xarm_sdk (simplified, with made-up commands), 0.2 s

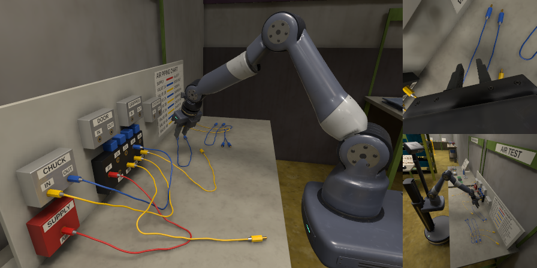R 635 -248 96, 40 -29 -87, -58 -81 0, 30. Base. Camera 343 639 458, 21 -91 -37, -97 -22 0
arm.set_servo_cartesian([635.5, -247.6, 96.4, 179.9, -29.5, -35.7])
arm.set_gripper_position(232)
base.move(0.0, 0.0, 0.0)

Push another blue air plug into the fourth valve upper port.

arm.set_servo_cartesian([638.7, -307.0, 88.7, 179.3, -29.3, -48.9])
